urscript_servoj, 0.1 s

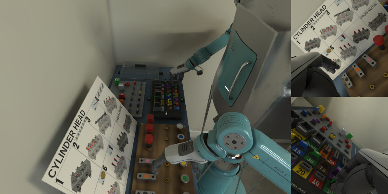R joints -33 48 -16 126 -14 -47 64, 277 -310 34, 9 -1 -100, 99 -10 9, 0, tips 15 39 123, 16 56 126, 6 45 63. L joints -20 28 1 144 15 -83 22, 306 274 147, -3 0 -100, -100 0 3, 96, tips 15 12 123, 21 -106 124, 4 -106 125. Torso joints 416. Base. Camera 374 547 647, 6 -76 -64, -100 -8 0
servoj([-0.5798, 0.8413, -0.2763, 2.1980, -0.2361, -0.8277, 1.1158]) # right
rq_move(255) # right
set_thumb([0.015, 0.039, 0.123]) # right
set_index([0.016, 0.056, 0.126]) # right
set_middle([0.006, 0.045, 0.063]) # right
servoj([-0.3511, 0.4926, 0.0228, 2.5115, 0.2705, -1.4406, 0.3827]) # left
rq_move(0) # left
set_thumb([0.015, 0.012, 0.123]) # left
set_index([0.021, -0.106, 0.124]) # left
set_middle([0.004, -0.106, 0.125]) # left
set_torso([0.416])
set_base([0.000, 0.000, 0.0000])

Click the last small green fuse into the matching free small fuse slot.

servoj([-0.5818, 0.8716, -0.2779, 2.2273, -0.2283, -0.8524, 1.1348]) # right
set_thumb([0.015, 0.038, 0.122]) # right
set_index([0.016, 0.057, 0.125]) # right
servoj([-0.3500, 0.4932, 0.0229, 2.5124, 0.2710, -1.4419, 0.3830]) # left
